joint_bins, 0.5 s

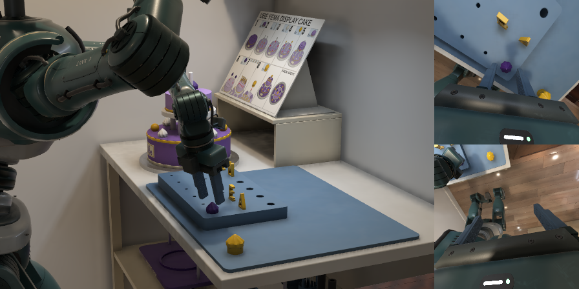R joints 128 69 -75 131 -43 115 -105, 231 -260 375, 0 0 -100, 0 -100 0, 110. L joints 88 0 -103 95 73 -85 121, 398 -62 76, 24 11 -96, 39 -92 -1, 41. Torso joints 406. Base. Camera -88 -1372 557, 35 90 -26, 93 -36 -1

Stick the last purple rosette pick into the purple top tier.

129 127 128 127 129 129 128 255 125 126 120 125 125 136 130 6 126 128 128 128
